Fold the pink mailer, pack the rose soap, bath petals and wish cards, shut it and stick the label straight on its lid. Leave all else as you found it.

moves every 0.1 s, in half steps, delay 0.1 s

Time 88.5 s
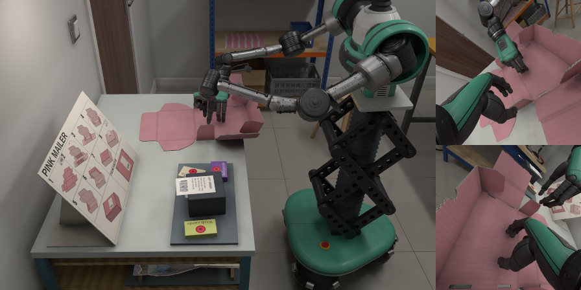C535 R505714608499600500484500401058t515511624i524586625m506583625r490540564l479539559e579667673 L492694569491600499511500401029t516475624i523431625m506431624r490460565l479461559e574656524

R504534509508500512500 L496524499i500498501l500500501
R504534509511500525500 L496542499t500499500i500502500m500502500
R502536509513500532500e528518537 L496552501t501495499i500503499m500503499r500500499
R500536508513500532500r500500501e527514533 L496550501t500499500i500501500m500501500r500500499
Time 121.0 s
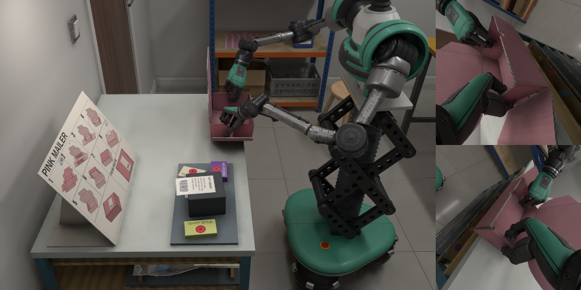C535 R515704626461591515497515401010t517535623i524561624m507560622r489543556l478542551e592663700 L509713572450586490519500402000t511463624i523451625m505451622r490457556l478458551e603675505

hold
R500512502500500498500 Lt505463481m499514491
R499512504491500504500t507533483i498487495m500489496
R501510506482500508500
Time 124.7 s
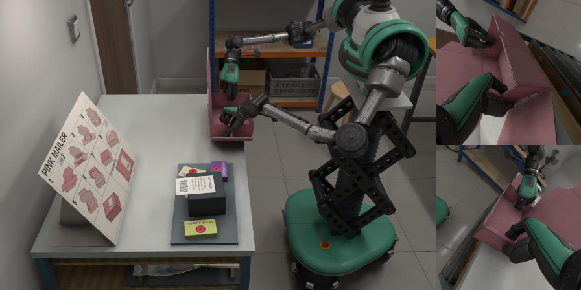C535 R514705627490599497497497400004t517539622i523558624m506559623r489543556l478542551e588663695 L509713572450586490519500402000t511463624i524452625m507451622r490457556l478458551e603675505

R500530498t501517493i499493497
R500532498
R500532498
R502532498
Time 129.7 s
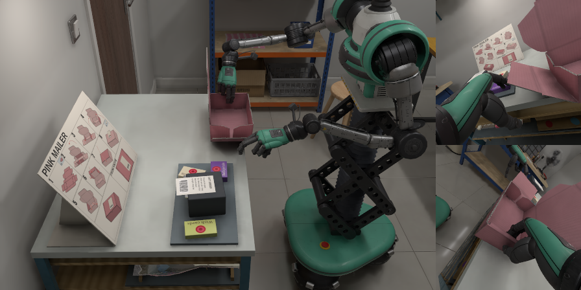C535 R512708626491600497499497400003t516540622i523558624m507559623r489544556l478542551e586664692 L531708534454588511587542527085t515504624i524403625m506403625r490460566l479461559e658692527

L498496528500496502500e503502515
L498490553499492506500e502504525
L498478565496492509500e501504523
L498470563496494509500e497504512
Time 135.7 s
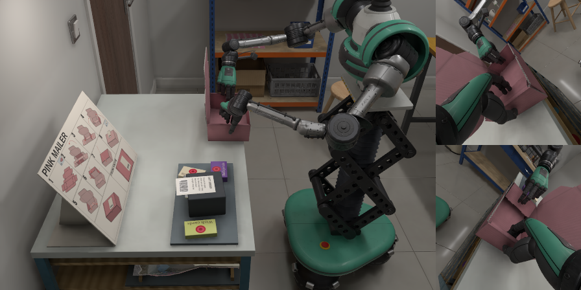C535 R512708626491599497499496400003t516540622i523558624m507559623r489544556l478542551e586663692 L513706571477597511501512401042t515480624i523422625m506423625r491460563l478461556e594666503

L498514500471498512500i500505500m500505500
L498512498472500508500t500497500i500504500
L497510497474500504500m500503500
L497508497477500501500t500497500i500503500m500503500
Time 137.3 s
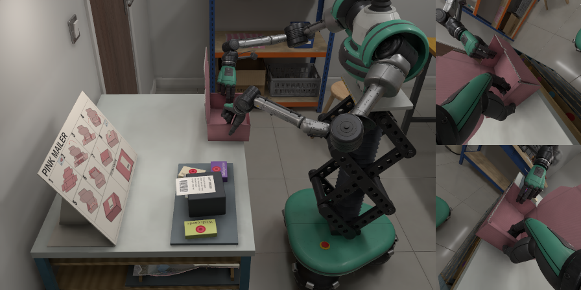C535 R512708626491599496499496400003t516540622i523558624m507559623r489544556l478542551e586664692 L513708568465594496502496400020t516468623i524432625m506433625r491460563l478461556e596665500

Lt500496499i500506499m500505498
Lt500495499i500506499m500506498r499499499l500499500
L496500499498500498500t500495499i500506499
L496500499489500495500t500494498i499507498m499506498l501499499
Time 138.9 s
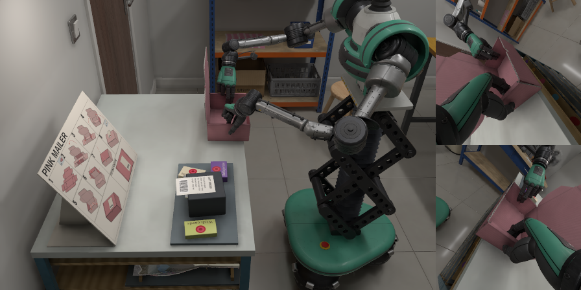C535 R512708626491599496499496400003t516541622i523559624m507559623r489543556l478542551e586664692 L513707568463593503502504400014t515465623i523435625m506436626r490459560l478460554e598666499

Lt503479491i499514495m500514494r500500499l501499499
hold
Lt503477491i498515495r500500499
Lt503476490i497516495m499515493l500500499
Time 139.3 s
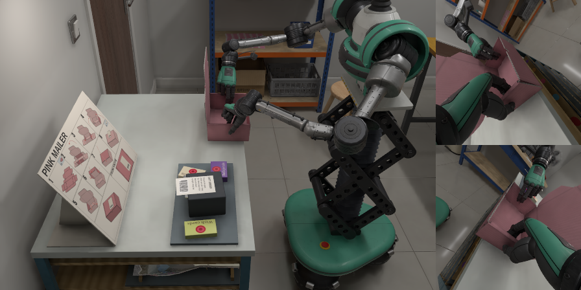C535 R512708626491599496499496400003t516541622i523559624m507559623r489543556l478542551e586664692 L513707568463593503502504400014t516465623i524435625m507436626r490458559l479459553e598666499

hold
Lt504474488i497517494m499516492r500499499
L498500500498500500500
L498500502491500496500t504472487i498518493m498517492r500499499
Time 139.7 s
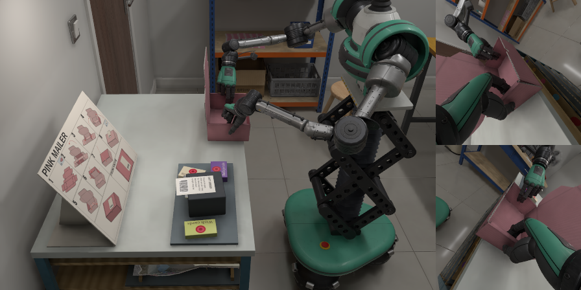C535 R512708626491599496499496400003t516541622i523559624m507559623r489543556l478542551e586664692 L513707568463593503502504400013t516464623i523435625m507436625r490457558l478459552e598666499

L497500503481500492500
L495500503476500490500t504471486i498519493m498518492r500500499l500499499
L495500503476500490500t504469485
L496502501483500494500
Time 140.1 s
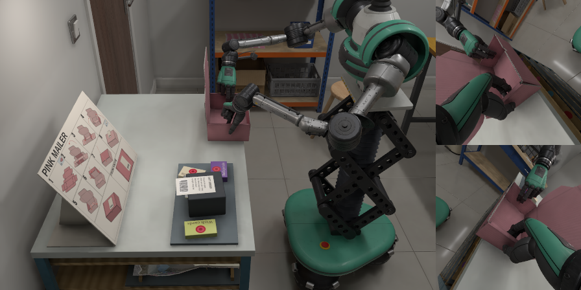C535 R512708626491599496499496400003t516541622i523559624m507559623r489543556l478542551e586664692 L512707568467594491502491400014t516466623i524436625m506437625r490457557l478458552e594665501

L497502497490498498500
hold
L497504495498500500500t503467483r499500499
L499504494509500504500
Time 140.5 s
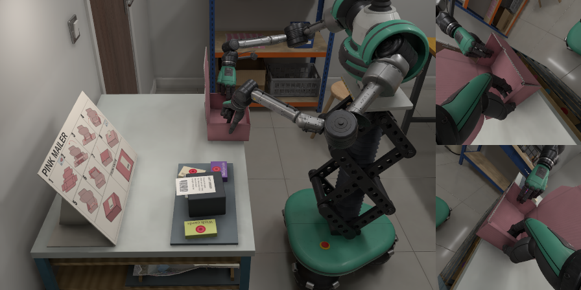C535 R512708626490599496499496400003t516541622i523559624m507559623r489543556l478542551e586664692 L512707569468594487502487401014t517466624i524436625m506437625r490457557l478458551e592664502

L500502492521500507500
L500500492523500509500e530504476
L499500494519500508500
L498500498511498505500
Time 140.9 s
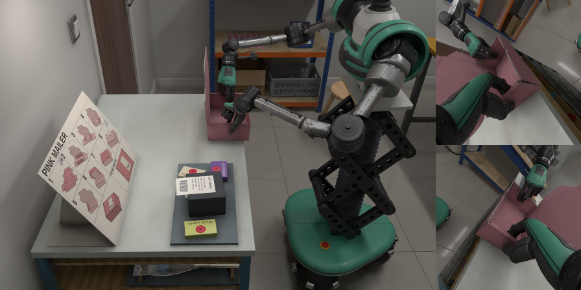C535 R512708626491599496499496400003t516541622i523559624m507559623r489543556l478542551e586664692 L512706568464593500502500400011t516464622i524437625m506438625r489457556l478458551e596665499

Lt504471485
hold
Lt504471486i497516494m500516493
Lt504472486
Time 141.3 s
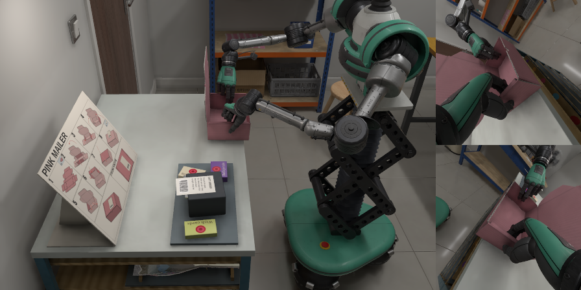C535 R512708626491599496499496400003t516541622i523559624m507559623r489543556l478542551e586663692 L512706567463593502503504400003t516460621i524442624m506441624r489457556l478458551e598665498

hold
L497502503500500498500t504474487i497513495m498514493
L497504503500502490500t503477489i497511495m498512494
L495504503499502479500t503479491i498510496m498511495
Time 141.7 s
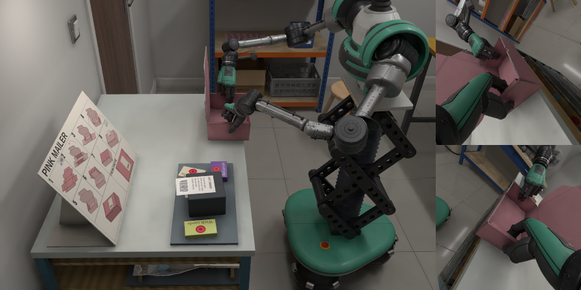C535 R512708626491599496499496400003t516541622i523559624m507559623r489543556l478542551e586663692 L512707567463593503502504400003t516461622i524443624m507442624r489457556l478458551e598665498

L493504505498502471500t503480492i498509497m499510496
L491504504500502471500t503481492i498508497m500509496
L491504504500500471500t503481492
L493506505500500473500i499507497m500507497
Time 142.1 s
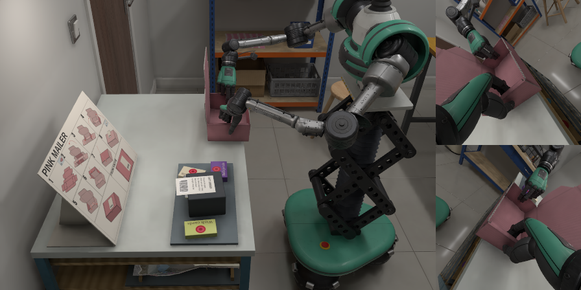C535 R512708626491599496499496400003t516541622i523559624m507559623r489544556l478542551e586663692 L512708567481598503501503400004t516462622i522443624m506443624r489457556l478458551e592664503

L495508503500500482500t502481492
L497514503
L500518502t502482493i499506498m499506498
L500522502498500498500
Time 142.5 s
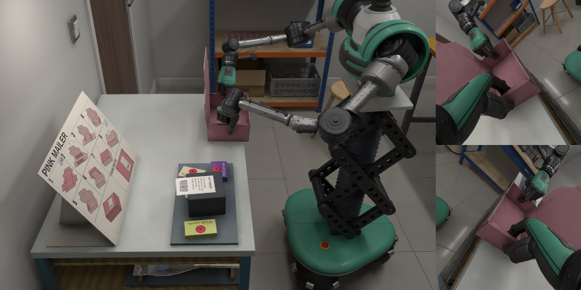C535 R512708626490599497499496400003t516541622i523559624m507559623r489544556l478542551e586663692 L512708568491600503502503400004t516462622i522443624m506443624r489457556l478458551e588663507

L498526502t502483493
L497530503i500506498
L499532504t502483494i500507498m500508497
L500532502
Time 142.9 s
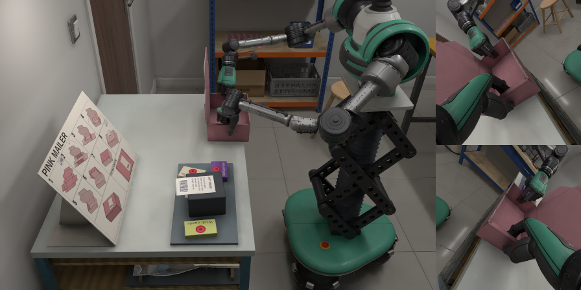C535 R512708626490599496499496400003t516541622i523559624m507559623r489544556l478542551e586663692 L512709568490599503502503400004t516462622i523443624m506443624r489457556l478458551e588664507

hold
hold
R499514506 L500522502t502480492i499507497m499508496
R499508506t503524488i498488495m498489495 L498514502t502478491i498508497m499509496
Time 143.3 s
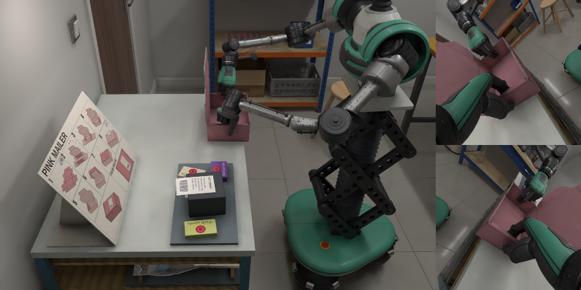C535 R512708626490599496499496400003t516541622i523559624m507559623r489544556l478542551e586663692 L512709568490599503502503400004t516463623i523444624m506444624r489457555l478458551e588664507

R490506506t503522489 L494508501t503477490
R483506504t503522490i499489496m499489496 L487504501
R474506504 L477504501i499509496m499510495
R475506502t503521490m500490496 L469504499t502478491
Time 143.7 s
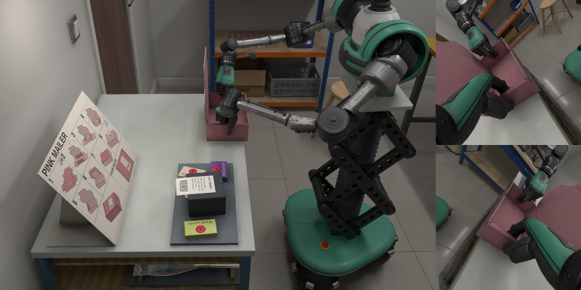C535 R510707627491600497499497400004t516541622i523559624m506560624r489543556l478542551e585663691 L510709568491600503501503400004t516462623i522443624m506443624r489457556l478458551e587663508

R481506502 L478504499
Ri498490496
hold
hold
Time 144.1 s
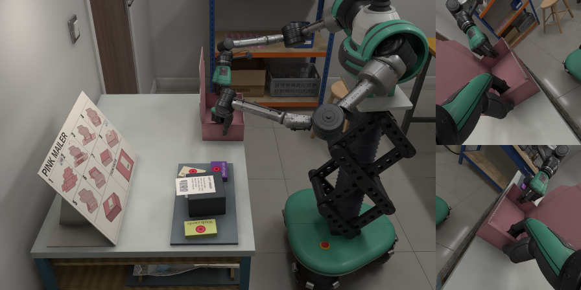C535 R507707627491600497499497400004t516540622i524559624m507560624r489543556l478542551e583662688 L507709568492600503501503400004t515462623i523443624m505443624r489457556l478458551e584662511

Rt502520491 B502500500
B508500500
B516500500
B524500500
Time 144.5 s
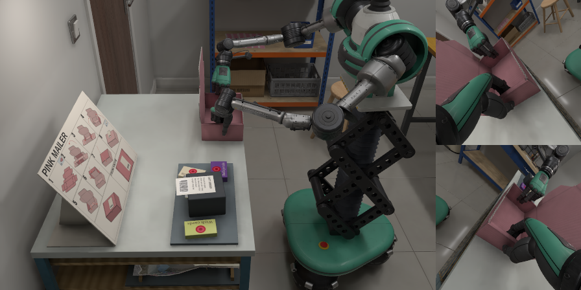C535 R506707627491600497499497400004t516540622i523559624m507560624r489543556l478542551e582662688 L506709568491600502501503400004t515462623i523443624m505443624r489457556l478458551e583662511

B530499500
B533499500
B533499500
L498504500 B531500500
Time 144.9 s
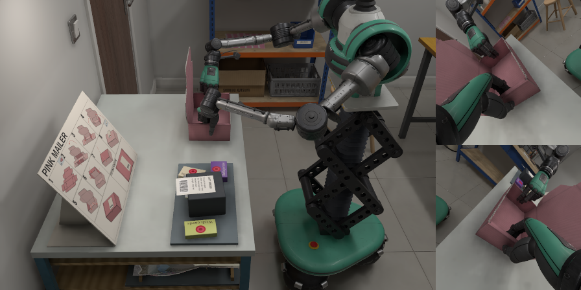C535 R492707627491600497499497400004t516540622i523559624m507559624r489543556l478542551e570662689 L492709568492600502502503400004t515462623i523443624m505443624r489457556l478458551e572662511

B526500500
B519500500
B510499501
hold
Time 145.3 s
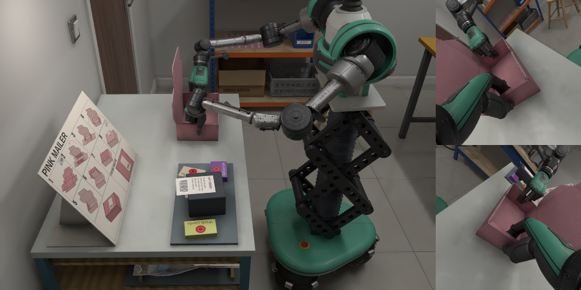C535 R483707627491600497499497400004t516540622i523559624m507559624r489543556l478542551e559662689 L482709568492600503502503400004t515462623i523443624m505443624r489457556l478458551e561662511

hold
hold
hold
R498502500500500500500 L498500500t502480491
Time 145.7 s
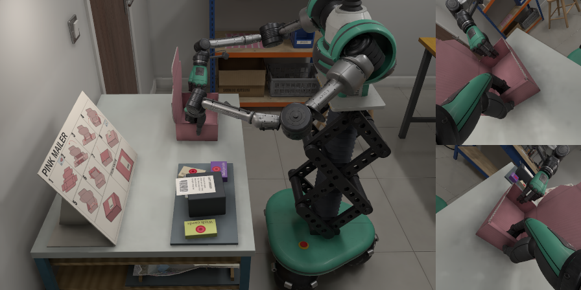C535 R482707627491600497499497400004t516540622i523559624m507559624r489543556l478542551e558662689 L483709568491600502502503400004t515462623i523443624m505443624r489457556l478458551e560662511

R498506498t503527486i498487495m499487494 L498498500t501490497i499504499m500505498
R500512498500502498500t503528485i497486494m498486493 L498496500t500501500i500499500m500500501
R503516497500504498500t504530484i497484494m498485493 L500494500m500499500
R503520497 L500488500t500499500m500500499
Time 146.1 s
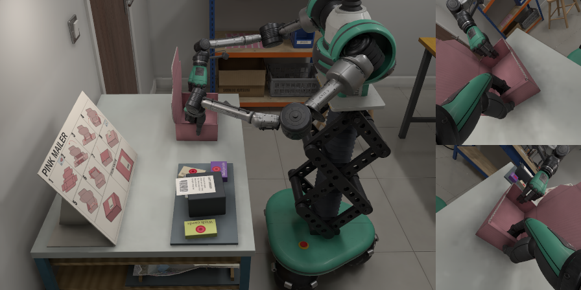C535 R482707626491600497498497400003t515540622i523559624m506559623r489543556l478542551e558662688 L483709568492600502502502400007t515464623i523442624m505442625r489457556l478458551e560662511

R501526496500502498500 L502466500t500499500m500500499
R501530496501502496500 L504444501t500500499i500499500m500499500
R503530497 L504428501t500507499i500493500m500493500r500501502l500501501
R503530497501502496500 L503424503502498500500t501504500i500496501m500496501r500501504l501502502
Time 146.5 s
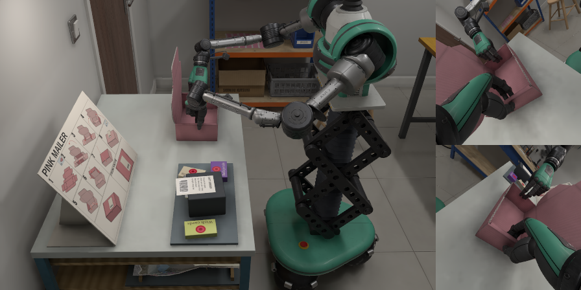C535 R482708626491600496496496400003t515540622i523557624m506558623r489544556l478542551e559663688 L484700568491600502502502400010t515466623i523441624m505440624r489457556l478458551e560661509

L501422506503488503500t500509501i500492501m501492501l500501502
L497424512507480504500t500506501l501502503
L494432517511472507500r501503504l501501505
L489440520512468509500i501498500r501502504
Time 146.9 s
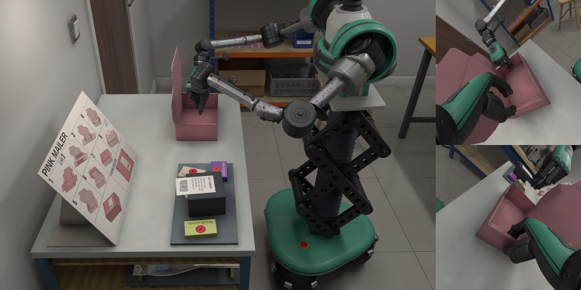C535 R483708626491599496496496400003t515539623i522557624m506558623r489544556l478542551e559663688 L485684570488599505512506401027t515474624i523432625m506432625r490458560l478460554e560657506

L489446522512466509500l500500504
L489448522512466509500r500500502l500500502
L488450524512466509500r500500502
L486448524512466509500e502492490
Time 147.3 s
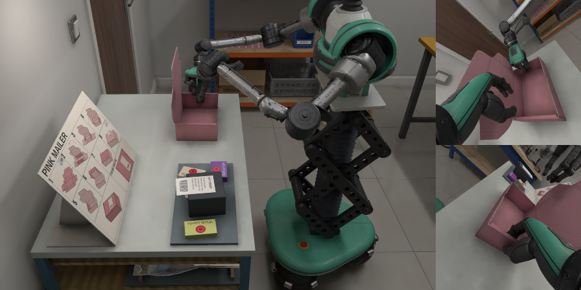C535 R483708626491599496496496400003t515539623i522557624m506558623r489544556l478542551e559663688 L483672575480597509535516408029t515475624i524431625m506431625r490461564l478461559e562657503

L486448524512466509500
L489448522512466509500r500499501
L488448524512466509500
L488448524512464509500
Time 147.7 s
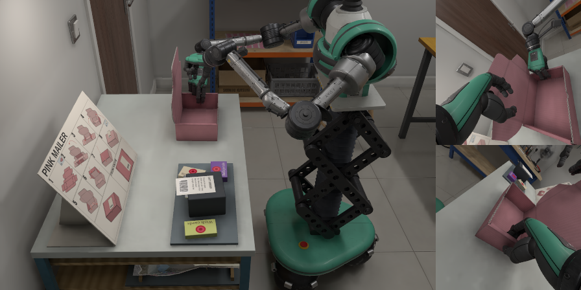C535 R483708626491599496496496400003t515539623i522557624m506558623r489544556l478542551e559663688 L481659581470595512557528422029t515475624i524431625m506431625r491460566l479461559e562655502

L488450524512464509500
L488450524512466509500
L486450524512466509500
L484454523512466509500
